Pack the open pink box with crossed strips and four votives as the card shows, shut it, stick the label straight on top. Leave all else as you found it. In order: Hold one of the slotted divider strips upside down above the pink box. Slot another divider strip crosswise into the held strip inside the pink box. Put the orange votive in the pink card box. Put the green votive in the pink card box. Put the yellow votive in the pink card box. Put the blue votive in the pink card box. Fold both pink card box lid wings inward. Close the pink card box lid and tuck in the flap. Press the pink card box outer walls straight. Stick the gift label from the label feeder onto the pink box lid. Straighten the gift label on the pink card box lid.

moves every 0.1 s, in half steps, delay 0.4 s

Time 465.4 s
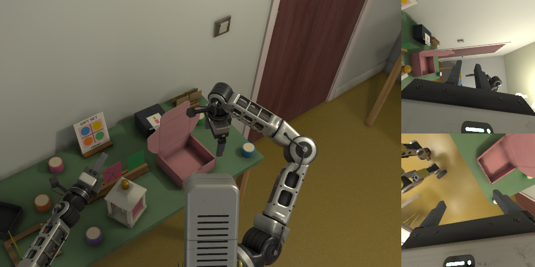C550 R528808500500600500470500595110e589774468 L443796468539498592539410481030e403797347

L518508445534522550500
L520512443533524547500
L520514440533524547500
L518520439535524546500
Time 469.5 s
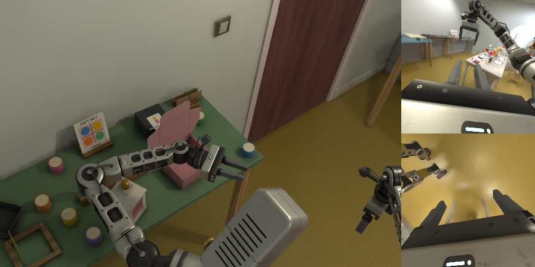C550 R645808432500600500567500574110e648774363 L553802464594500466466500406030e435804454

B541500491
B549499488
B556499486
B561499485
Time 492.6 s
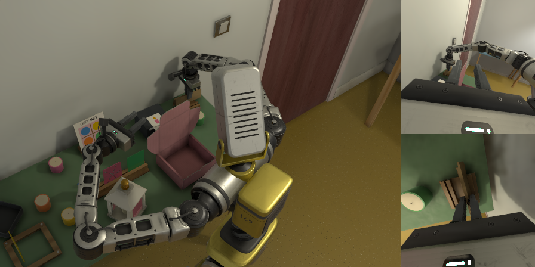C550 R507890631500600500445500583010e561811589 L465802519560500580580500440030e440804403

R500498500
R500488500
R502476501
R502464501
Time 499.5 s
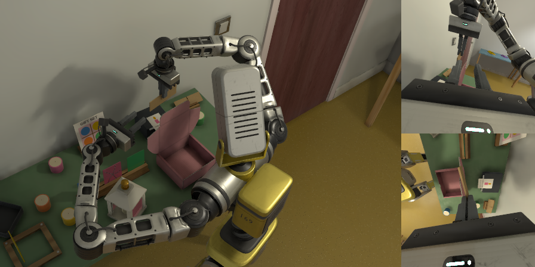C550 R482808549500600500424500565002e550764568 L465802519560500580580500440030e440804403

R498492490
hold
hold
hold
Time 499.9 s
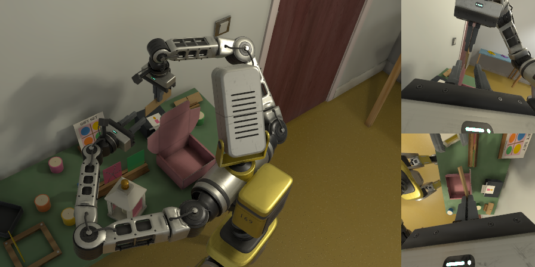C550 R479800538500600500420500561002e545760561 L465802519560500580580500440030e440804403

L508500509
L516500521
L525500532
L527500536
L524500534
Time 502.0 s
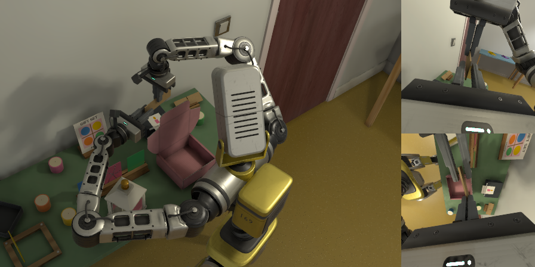C550 R479800537500600500420500561002e545760561 L473802529560500580580500440016e438804413

L500500500500500500497
hold
R500500500500500500520 L500500500
hold
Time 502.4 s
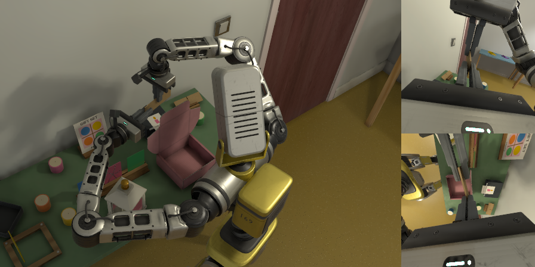C550 R479800537500600500420500561002e545760561 L473802529560500580580500440007e438804413

hold
hold
R500496500
R500484500
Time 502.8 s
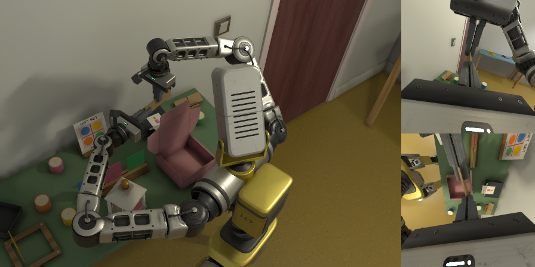C550 R479800537500600500420500561020e545760561 L473802529560500580580500440002e438804413

R503468505
R514460533499500502500
R528462563 L500500500498500499500
R538478588496502502500 L500500503491500489500
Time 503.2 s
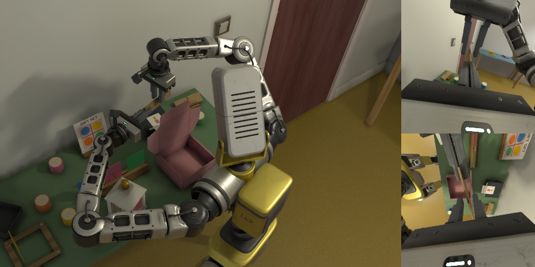C550 R479798537500600500420500561022e545760561 L472802529560500580580500440002e438804413

R541496596496502502500e551514541 L499500502481500476500
R539520596499504502500e553520543 L500500500465500454500
R535538591499506502500e547528543 L501500498452500436500
R532554588500506500500 L501500498446500428500e506464500
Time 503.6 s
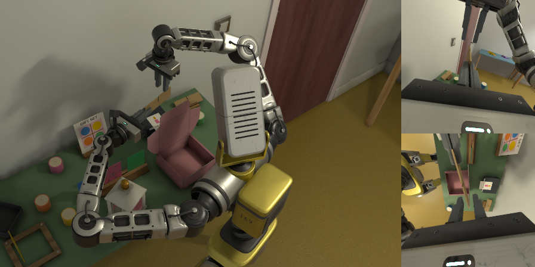C550 R484791549499600498421500561022e551760565 L472802529560500580580495440002e438803413

R531564584501506498500 L500500500443500425500
R529572577501506498500 L499498502442500424500
R525576572501508498500 L499500502440500422500
R524578570501508498500 L500500500440500422500
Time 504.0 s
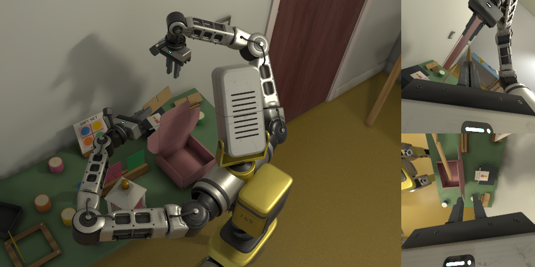C550 R492798570498600497423500564022e562766574 L472802528560500580566445450002e439798412

R521580568503508500500 L500500500442500424500
R521584565503508500500 L500500500442500424500e509466505
R521586565501508498500e520534517 L500500500442500424500
R521586565500510500500 L500500500443500422500
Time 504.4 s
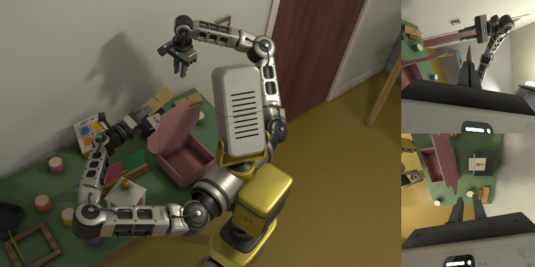C550 R498815586499600498427501568022e569775582 L472802529560500580520403485002e440792413

R519586564500510500500 L502500501443500422500
R519586564501508498500 L500500500442500424500
R518586562503508500500 L500500500442500424500e506482505
R519586561502508501500 L500500500443500425500e502496501
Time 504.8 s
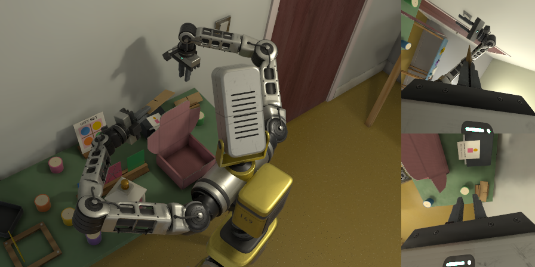C550 R503833600499600498431500573022e574784586 L472802529560500580463411528002e442785414

R520586562500508500500 L501500498446502430500e498504499
R519586564501510498500 L500500500459500446500
R518586562501510498500 L500500500475500465500
R519584561503508500500 L500500500487500484500
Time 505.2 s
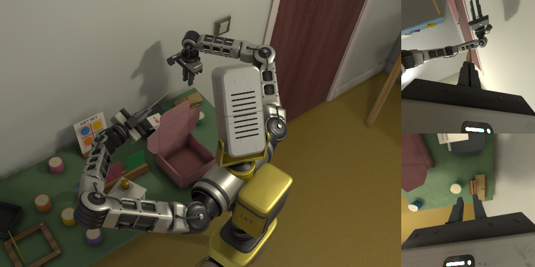C550 R507852614499600499436500577022e574792589 L472802529560500580425464556002e443782415

R519578558502506501500 L500500500497500495500
R515558544500506500500
R508536528 L500500500500500500500
R502516513
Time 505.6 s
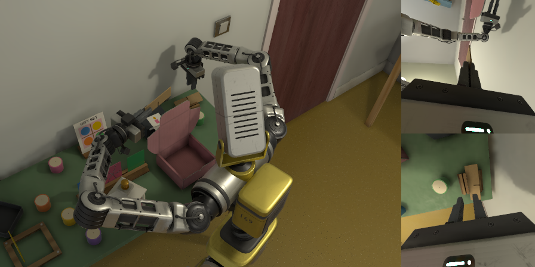C550 R511871628500600500441500581022e571801590 L472802529560500580420500560002e443781415

hold
hold
hold
R499512502500502500503
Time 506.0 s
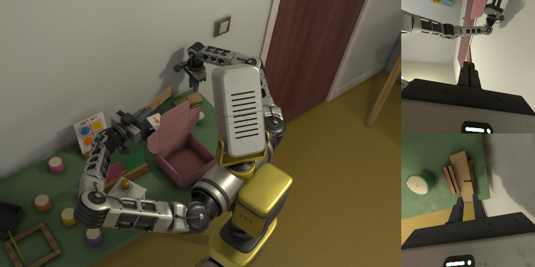C550 R513880634500600499444501583022e567807590 L472802529560500580420500560002e443782416

R500528503500502500507
R500540503
R500544503
R500542500
R500534500
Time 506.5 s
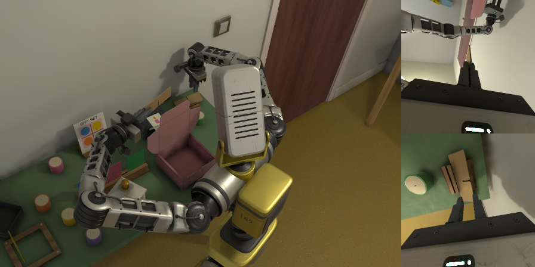C550 R513882635500600499444500583029e566809590 L472802529560500580420500560002e443781416

R500524500
R500518500
R500510497
R501502496
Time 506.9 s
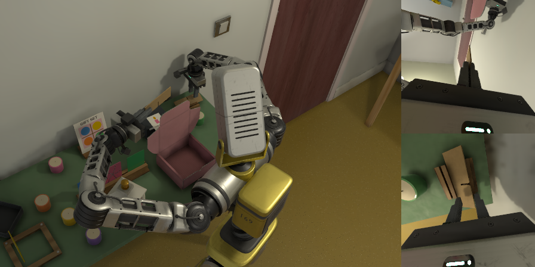C550 R513891635500600499444501583029e564813590 L472802529560500580420500560002e443781416

R504498495
R504500495
R503500497e503490500
R504500495
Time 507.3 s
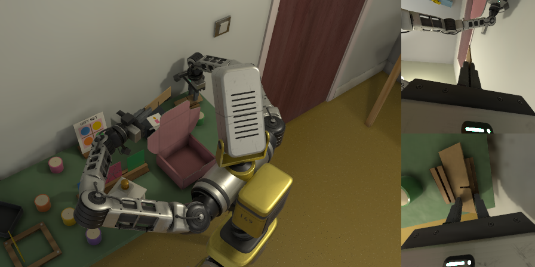C550 R513895635500600499444501583029e563814589 L472802529560500580420500560002e443781416

R502494494
R505490494
R505486494
R507484492
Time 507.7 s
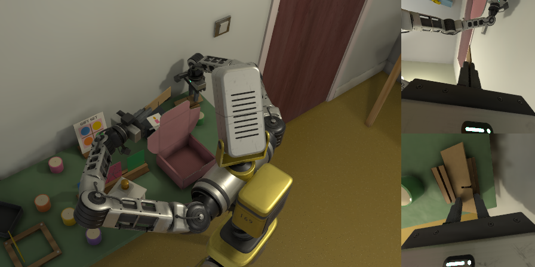C550 R514894634500600500444500583029e564813590 L472802529560500580420500560002e443782416

R506486490
R508488488
R508492488
R509498487
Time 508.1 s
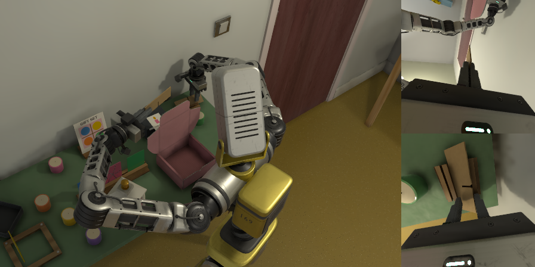C550 R515892633500600500444500583029e568810590 L472802529560500580420500560002e443781416

R508506488
R505508494
R503508497
hold
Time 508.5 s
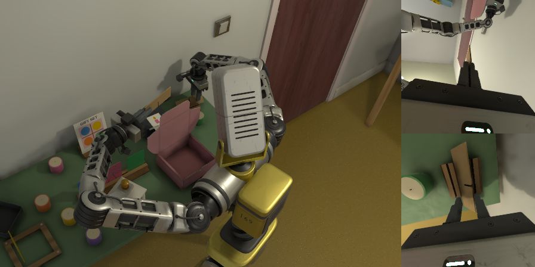C550 R517890630500600500444500583029e571808591 L472802529560500580420500560002e443781416

hold
R500498500500498500496
hold
R500500500500500500496
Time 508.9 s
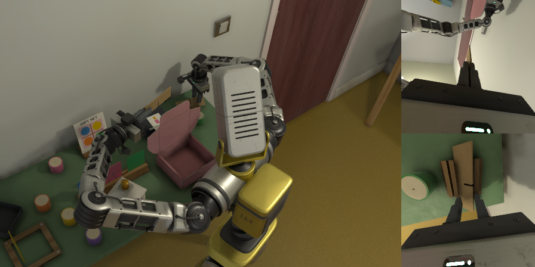C550 R518891629500600500444500583029e572809591 L472802529560500580420500560002e443781416

hold
R500500500500500500496
hold
R500500500500500500496
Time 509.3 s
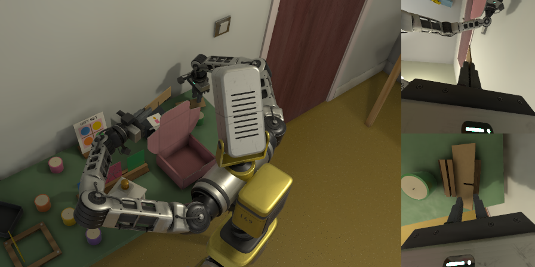C550 R518891629500600500444500583021e572809591 L472802529560500580420500560002e443781416

hold
R500500500500500500497
hold
R500500500500500500497
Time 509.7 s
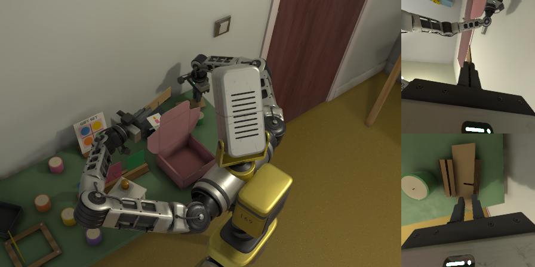C550 R518891629500600499444500583013e572809591 L472802529560500580420500560002e443781416

hold
R500500500500500500497
hold
hold
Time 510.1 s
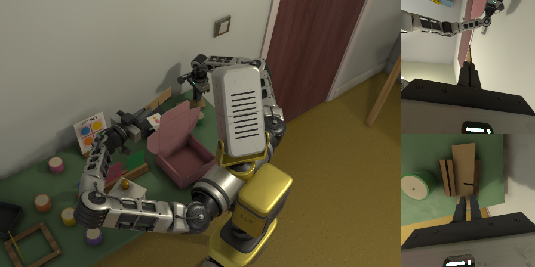C550 R518891629500600499444500583004e572809591 L472802529560500580420500560002e443781416

hold
R499500502500504500508
R499498502500510500518
R499496502500518500500
R497496503500524500508
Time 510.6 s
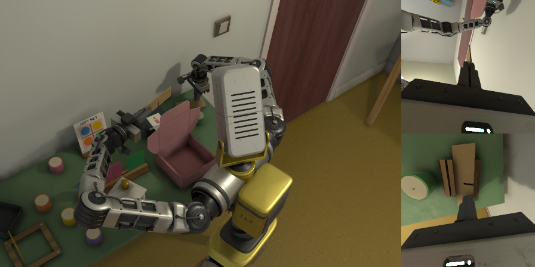C550 R518891629500600499444500583000e572809591 L472802529560500580420500560002e443781416

R496500502500524500500
R497506500500518500500
R499512502500510500500
R500516500
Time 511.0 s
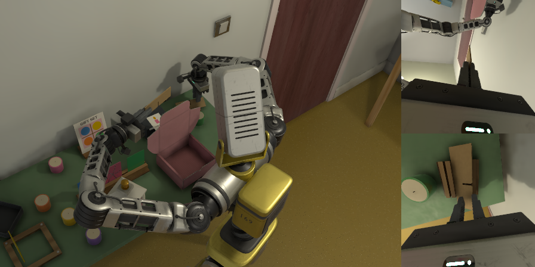C550 R517891629500600499452500588026e572809591 L472802529560500580420500560002e443781416

R500516500
R500512500
R500506497
R501502496
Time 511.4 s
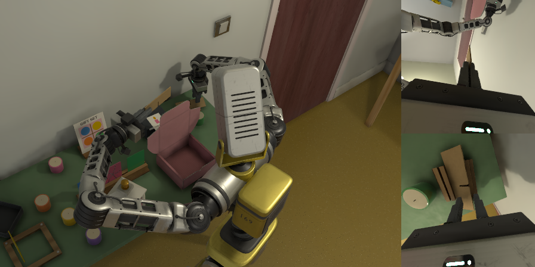C550 R517892629500600499463501593026e571810591 L472802529560500580420500560002e443781416

R502500494
R502498494
R502494494
R504488493
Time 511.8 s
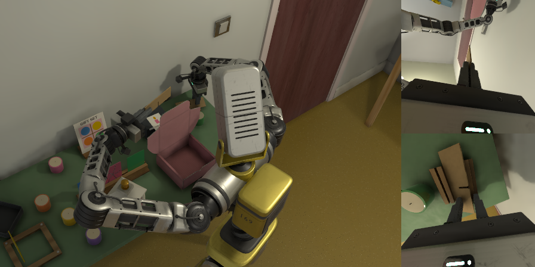C550 R517895629500600499462501593026e571810591 L472802529560500580420500560002e443781416

R505486491
R505486491
R505486488
R506486487
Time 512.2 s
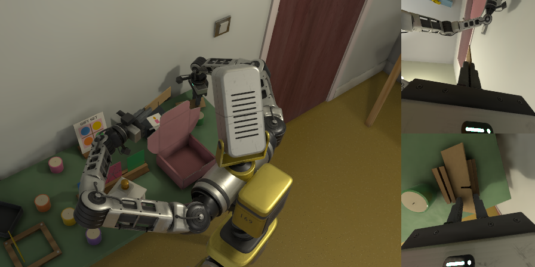C550 R517894628500600499462500593026e573809591 L472802529560500580420500560002e443781416

R507488485
R506490484
R506492484
R503494487e517500499
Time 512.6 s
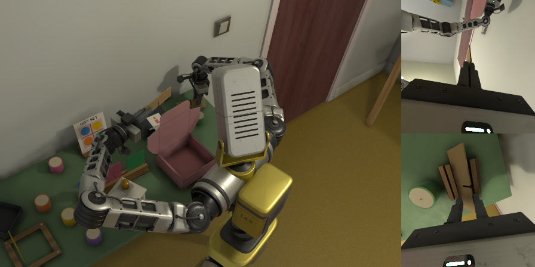C550 R519891625500600499462500593026e576807591 L472802529560500580420500560002e443781416

R504496493e510506501
R503500497500500500500
hold
R500500500500500500496
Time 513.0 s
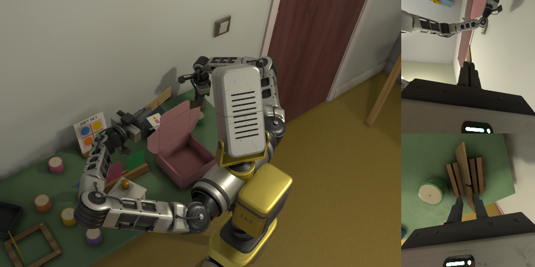C550 R520888622500600500462500593026e579806591 L472802529560500580420500560002e443781416

hold
R499500502500500500496
hold
hold
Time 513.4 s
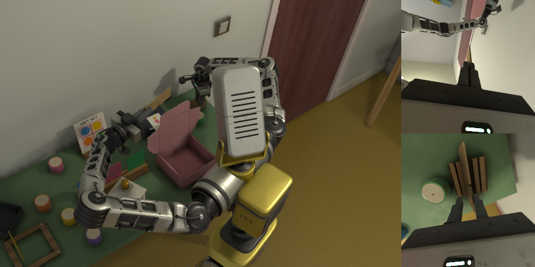C550 R520888621500600500462500593024e580807591 L472802529560500580420500560002e443781416

R500504500
R500506500
R500510500
R500512500
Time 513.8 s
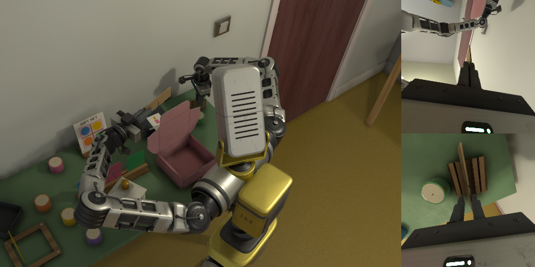C550 R520888621500600500462500593018e580807591 L472802529560500580420500560002e443781416

R500512500
R500508500
R500504500
hold
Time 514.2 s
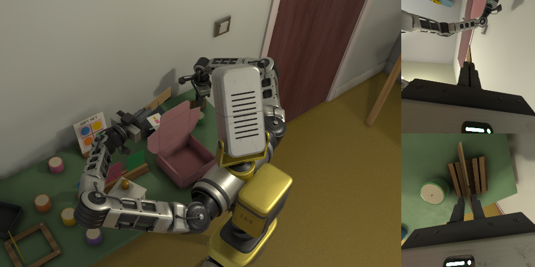C550 R520890621500600500462500593018e579808591 L472802529560500580420500560002e443781416

R500500500500500500496
hold
R500500500500500500496
hold
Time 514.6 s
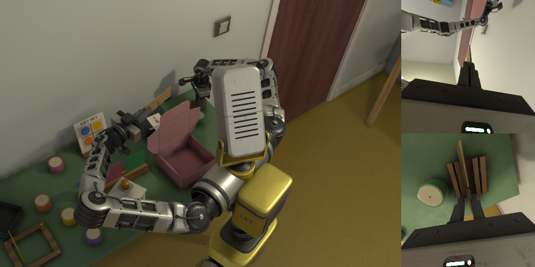C550 R520891621500600500462500593018e579808591 L472802529560500580420500560002e443781416

R500500500500500500497
hold
R501500498500500500497
hold
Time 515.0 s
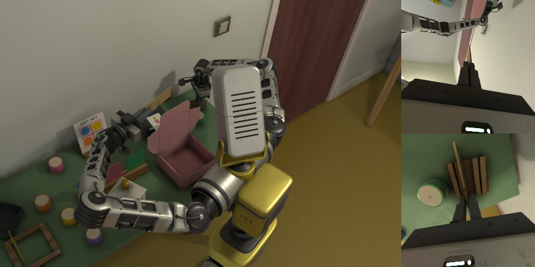C550 R520891621500600500462500593010e579808591 L472802529560500580420500560002e443781416

R500500500
hold
hold
R500500500500500500506
